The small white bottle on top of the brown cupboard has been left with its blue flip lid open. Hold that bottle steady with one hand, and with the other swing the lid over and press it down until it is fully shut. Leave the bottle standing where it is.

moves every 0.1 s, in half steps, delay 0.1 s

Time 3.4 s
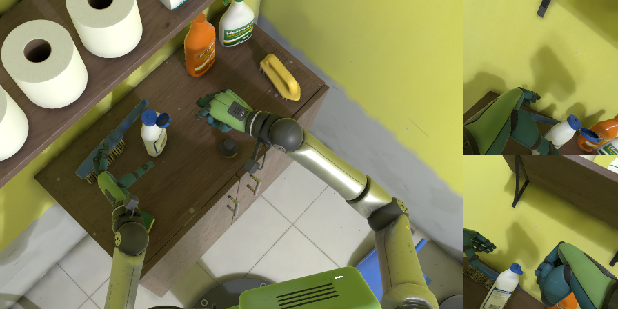C572 R489795368443579523434439543000t522544580i517548625m506543574r490540566l478538559e600810312 L447819350533538586593501464096t515512623i521394624m504394625r487393622l472396602e442833221

R473522499507494495500 L509528516504498497500
R488510500504496497500 L504512509
R497504501
L499500502
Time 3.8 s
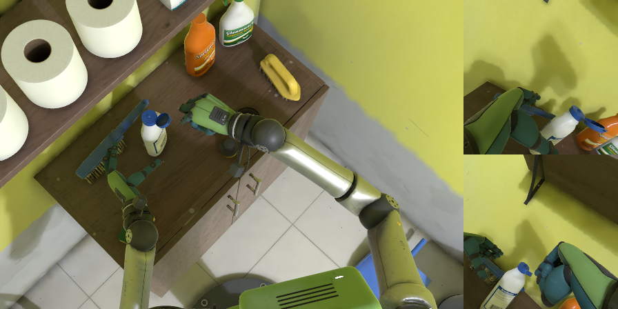C572 R482800368445580525428440535000t522544580i517548625m506543574r490540566l478538559e596808314 L450826354533534588594500465096t515512623i521394624m504394625r487393622l472396602e450837222

hold
R500500500 Lm500501500r500501500
L505504512t500494501i500506501m500506500r500506500l500504502
L511512529t500489501i500511501m500512500r500512500l500509504
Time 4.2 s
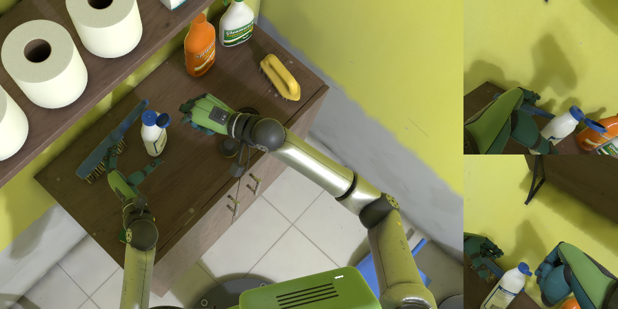C572 R482801368445580524428440535000t522544580i517548625m506543574r490540566l478538559e596808314 L450827354533534588594500465096t515512623i521394624m504394625r487393622l472396602e450837222

L518520554t500488501i500512501m500512500r500512500
L527528572t500488500i500511500m500512500r500512500l500504502e528520570
L529528575t500494501i500502500m500501500r500506500l501505503
L526524565t500483500i500508500m500504500r500504500l501505503
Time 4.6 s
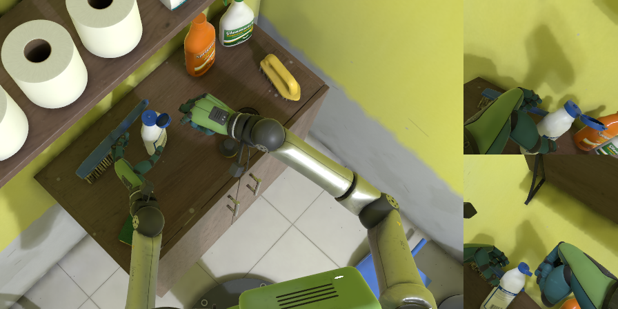C572 R482801368445580524428440535000t522544580i517548625m506543574r490540566l478538559e596808314 L454831365533534588594500465076t515499624i521408626m504407625r488407622l472404606e455840232

L518518546t500499500i500499500m500501500e519506545
L511510526t500489499i500506500m500505500e501500528
L505504512t500506500i500499500m500502500e492498514
L503502504t500505500
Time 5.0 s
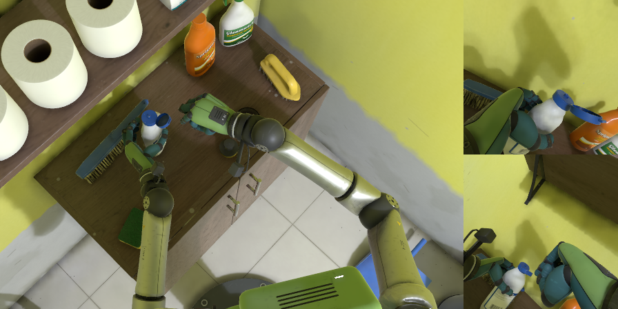C572 R482801368445580524428440535000t522544580i517548625m506543574r490540566l478538559e596808314 L458834375533534588594500465064t515490625i521412626m504411625r488411622l473411609e459842242

hold
hold
R500504500 Lm500501500l499499500
R498516499502500505500 Lt500495500i500505500m500506500r500506500l499504500
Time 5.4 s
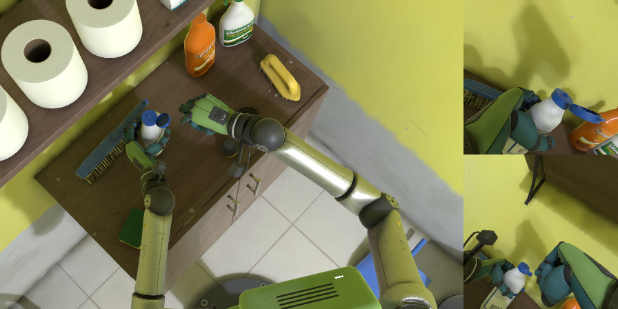C572 R482801368445580524428440535000t522544580i517548625m506543574r490540566l478538559e596808314 L458835376533534588594500465067t515494625i521412626m504412625r488411622l473411609e458842243

R496532500503500511500 Lt500490500i500511500m500512500r500512500l499510500
R494546503505502512500 Lt500490500m500512500r500512500l500510500
R488552505505502512500 Lt500490500m500505500r500505500l500503500
R484544505504500509500 Lt500498500i500505500m500503500r500504500l500503500
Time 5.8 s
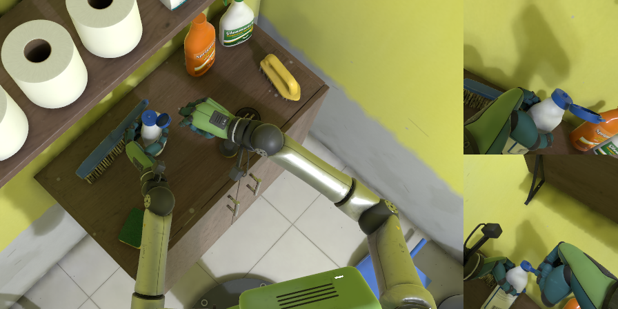C572 R481807368441576526432435534000t522544580i517548625m506543574r490540566l478538559e596813310 L458835376533534588594500465050t515487625i521421626m504422625r488421622l472420609e458842243

R480526507 Lt500497500
R477508508 Lt500495499i500504499m500503499r500506500l500507500
R475490509498500499500 Lt501485497i500507499m500504499
R475476509497500494500 Lt501488498i500505499
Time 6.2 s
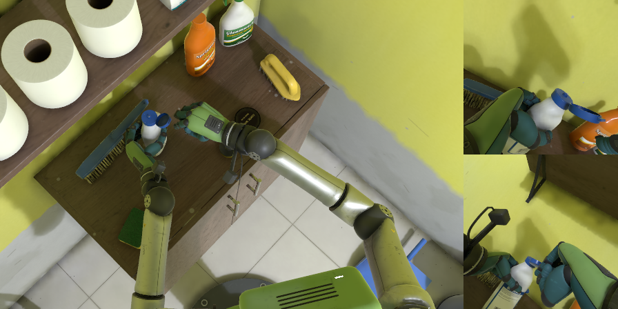C572 R476813370438573528434432532000t522544580i517548625m506543574r490540566l478538559e593814309 L458835376533534588594500465043t515483625i521426626m504425625r488426622l472424609e458842243

R472466510497500489500 Lt501487498i500507499m500505499l500503500
R465466513495500484500 Lt500490498i500506499l500503500
R457474515494500483500e455442537 Lt500492499i500505500m500504500
R452486517493500480500e456430542 Lt500494499i500503500m500503500
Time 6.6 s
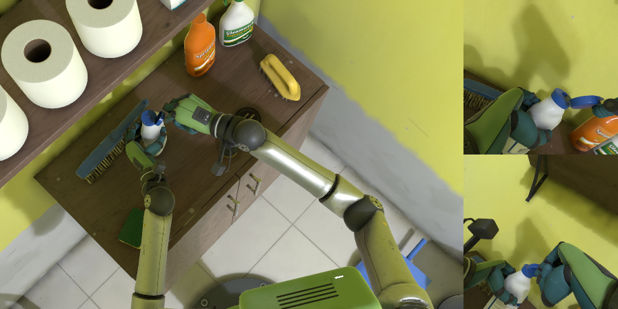C572 R470807372443578525429438534000t522544580i517548624m506543574r490540566l478538559e586808314 L458835376533534588594501465040t515482624i521427625m504426625r488426622l472428610e458842243

R454498518495500481500e457428536 L500500500t500495500i500502500m500502500
R462506515495500484500e462436527 Lt500496500i500501500r500501499
R473512512496500486500e471448520 Lt500497500
R483516506e483468511 Lm500501500
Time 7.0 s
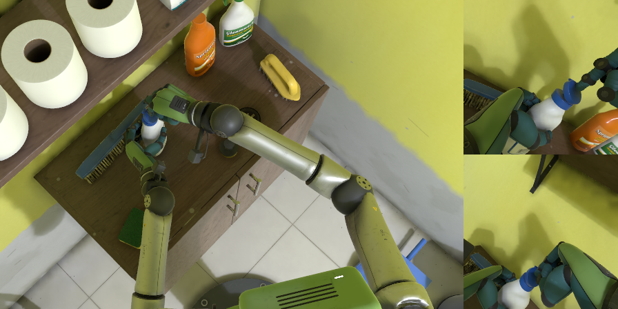C572 R461806375453586521422449537000t522544580i517548624m506543574r490540566l478538559e576793321 L458835376533534588594501465042t515483625i521427626m504427625r488427622l472429610e458842243

R491516504e493486505 Lt500498500i500500499r500501500
R496516503e499494502 Lr500499500
R500516500e503494504
R500512500e504492505
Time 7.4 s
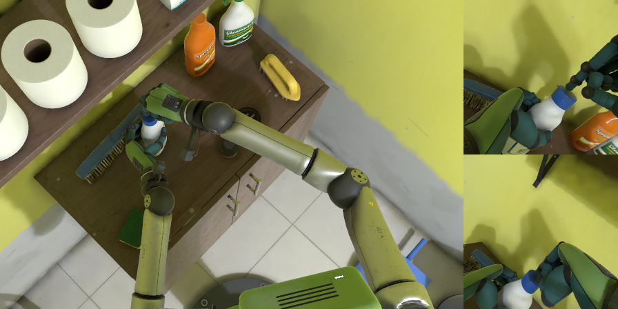C572 R458810377457588520420453537000t522544580i517548625m506543574r490540566l478538559e574789323 L458835376533534588594500465043t515484625i521426625m504426626r487426621l472429610e458842243

R502510501498502499500e504488505 Lt500496499i500502500
R502500501e507478508 Lm500502499
R505484498499500497500e511466513
R512458495i500499500e523448520 Lt500495499
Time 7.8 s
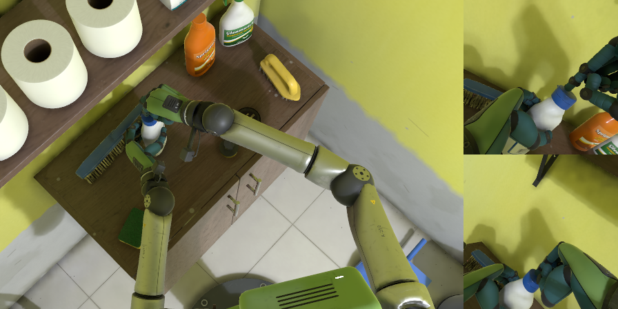C572 R458810377457588520421452538000t522544580i517549625m506543574r490540566l478538559e575785325 L458835376533534588594500465042t515483625i521426625m504426626r487426621l472429610e458842243

R524440490e538432523 L500500500t500493500i500502500m500502500
R542434482e557436520 Lt500491499i500503500m500503500
R558436473e572454515
R571444466e581472506 Lt500494499
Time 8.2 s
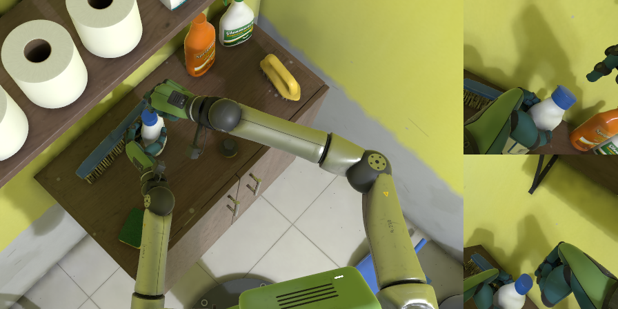C572 R463799374458588520420453538000t522544580i517547624m506543574r490540566l478538559e583773329 L458835376533534588594500465041t515483625i521426625m504426626r487426621l472429610e458842243

R575456464 Lt500495499i499502499m500502499
R562470470 Lt500497500i499501500
R544484479 Lt500497500
R522494489 Li500501500
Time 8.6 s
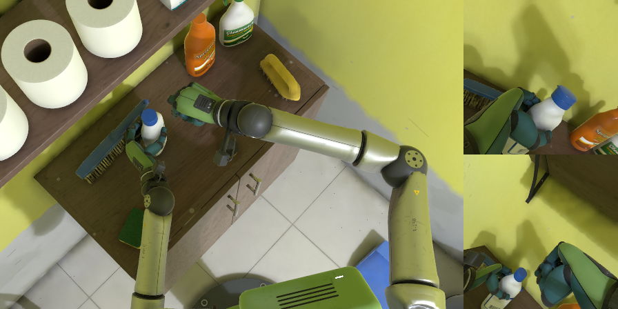C572 R478789367458588521420453538000t522544580i517547624m506543574r490540566l478538559e600769329 L458835376533534588594500465042t515483624i521426625m504426625r487426621l472429610e458842243

R506498497 Lt500495500
Lt500496500
hold
Lt500497500m500501500
L498500499t500499500i500501500
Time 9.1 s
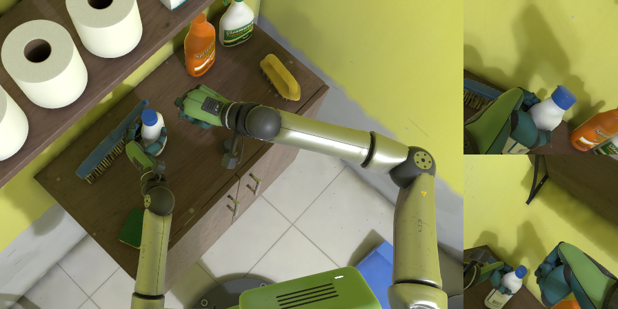C572 R481788366458588520420453538000t522544580i517547624m506543574r490540566l478538559e603769329 L458835376533534588594500465042t515484625i521426625m504426625r487426621l472429610e458842243

L499500497t500501500i500499500m500499500r500499500l500499500
L498498492t500501500i500498500m500499500r500498500l500498500
L495494484t500502500i500497500m500498500r500497500l500497500
L490488469t500503500i500497500m500497500r500497500l500497500
